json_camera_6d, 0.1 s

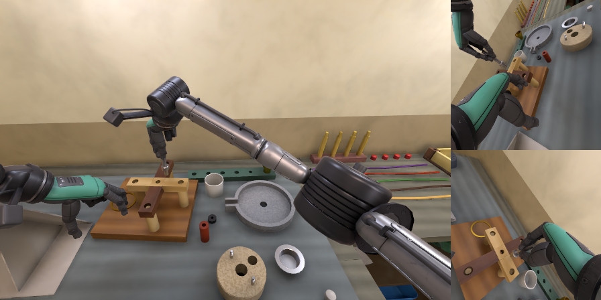R -176 10 562, -1 81 58, -52 -50 69, 1, tips 15 38 124, 24 51 125, 6 57 126, -10 42 56, -22 41 51. L -280 158 458, 0 83 57, -73 39 -57, 80, tips 15 1 125, 24 -94 126, 6 -94 125, -10 -40 66, -22 -39 60. Base. Head -4 29. Camera 552, 1 -83 -56
{"right": {"position": [-0.176, 0.010, 0.562], "rotation": [-0.854, 0.293, -0.430, -0.520, -0.501, 0.691], "gripper": 0.001, "thumb": [0.015, 0.038, 0.124], "index": [0.024, 0.051, 0.125], "middle": [0.006, 0.057, 0.126], "ring": [-0.010, 0.042, 0.056], "little": [-0.022, 0.041, 0.051]}, "left": {"position": [-0.280, 0.158, 0.458], "rotation": [0.689, 0.412, -0.597, -0.725, 0.387, -0.570], "gripper": 0.080, "thumb": [0.015, 0.001, 0.125], "index": [0.024, -0.094, 0.126], "middle": [0.006, -0.094, 0.125], "ring": [-0.010, -0.040, 0.066], "little": [-0.022, -0.039, 0.060]}, "base": [0.000, 0.000, 0.000], "head": [-0.068, 0.508]}

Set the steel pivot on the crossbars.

{"right": {"position": [-0.197, 0.022, 0.557], "rotation": [-0.835, 0.310, -0.454, -0.550, -0.491, 0.676], "gripper": 0.000, "thumb": [0.016, 0.052, 0.119], "index": [0.023, 0.046, 0.123], "middle": [0.006, 0.048, 0.122], "ring": [-0.010, 0.042, 0.056], "little": [-0.021, 0.041, 0.052]}, "left": {"position": [-0.280, 0.158, 0.458], "rotation": [0.689, 0.413, -0.596, -0.725, 0.386, -0.570], "gripper": 0.080, "thumb": [0.015, 0.000, 0.124], "index": [0.024, -0.094, 0.126], "middle": [0.006, -0.094, 0.125], "ring": [-0.010, -0.040, 0.066], "little": [-0.021, -0.039, 0.060]}, "base": [0.000, 0.000, 0.000], "head": [-0.068, 0.510]}
